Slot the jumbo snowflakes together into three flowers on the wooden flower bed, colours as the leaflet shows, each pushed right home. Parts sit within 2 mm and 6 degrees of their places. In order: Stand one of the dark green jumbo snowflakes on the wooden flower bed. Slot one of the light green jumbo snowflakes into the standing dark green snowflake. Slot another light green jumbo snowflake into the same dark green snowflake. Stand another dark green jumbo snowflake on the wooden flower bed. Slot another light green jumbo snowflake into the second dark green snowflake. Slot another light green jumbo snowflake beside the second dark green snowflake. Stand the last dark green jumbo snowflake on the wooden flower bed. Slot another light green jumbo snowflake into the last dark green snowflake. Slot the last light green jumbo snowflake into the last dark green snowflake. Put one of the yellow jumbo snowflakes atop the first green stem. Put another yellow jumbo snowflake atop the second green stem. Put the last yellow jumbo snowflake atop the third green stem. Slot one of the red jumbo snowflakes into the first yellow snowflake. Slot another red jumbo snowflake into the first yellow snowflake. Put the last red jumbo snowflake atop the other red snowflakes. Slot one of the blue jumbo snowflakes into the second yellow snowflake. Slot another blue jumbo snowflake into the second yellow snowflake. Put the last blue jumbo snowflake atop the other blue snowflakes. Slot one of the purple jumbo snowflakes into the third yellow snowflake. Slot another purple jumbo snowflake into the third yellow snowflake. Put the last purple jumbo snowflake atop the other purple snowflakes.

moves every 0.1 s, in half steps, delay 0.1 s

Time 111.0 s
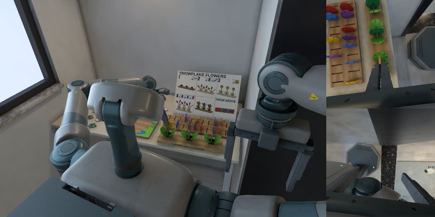C533 R552610336500600500590500456128e607558274 L497685492533594489469499405004e395615471

L498504499
L498512499
L498514499e502504501
L498512499e502502501
Le502500501
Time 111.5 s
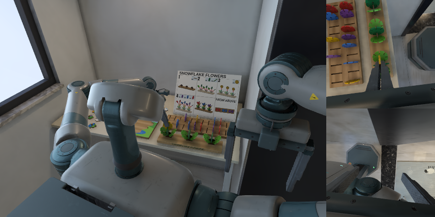C533 R552610336500600500590500456128e607558274 L497686492533594489469499405004e395616471

hold
hold
hold
L498502499
L498500499502500501515
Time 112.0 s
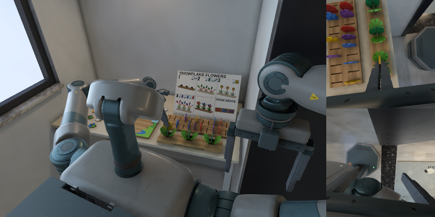C533 R552610336500600500590500456128e607557274 L497686492533594489470500405004e395616471

L498498499502500501509
hold
L499496497500500500500
hold
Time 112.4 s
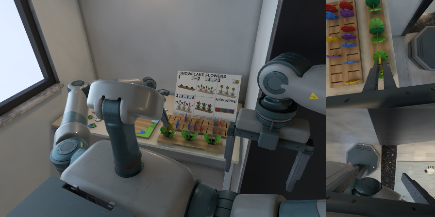C533 R552610336500600500590500456128e607558274 L497686492533594490470500405013e395616471

L499496497
L498492499
L498468499
L501440498
L511412500500494500500
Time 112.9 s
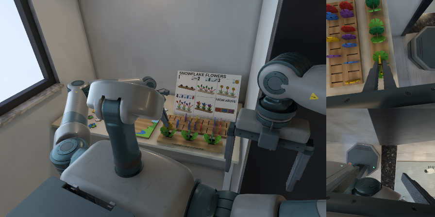C533 R552610336500600500590500456128e607557274 L497685492533594489470500405013e395615471

L523398501500486500500
L538408506500474500500
L548428515500462500500
L556450522500454500500e552458505
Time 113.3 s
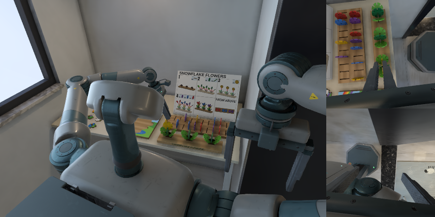C533 R552610336500600500590500456128e607557274 L500671492533594491476500403013e397609471

L559466530500450500500
L561476535500450500500
L562484539500450500500
L560490543503450499500
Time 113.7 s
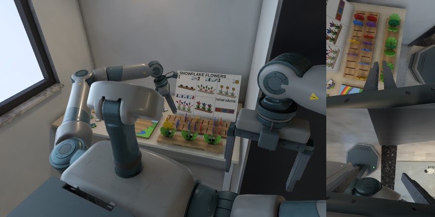C533 R552610336500600500590500456128e607558274 L509664497534594500502499400013e405603472

L560496545503450499510
L560500545503450499500
L559504547503450499500
L556508548502450501500
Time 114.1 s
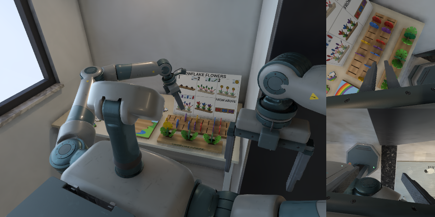C533 R552610336500600500590500456128e607558274 L519663504533594509529499404023e416600473

L556512550502450501500
L554518549501450498500
L551522550501448498500
L547528549503448499500
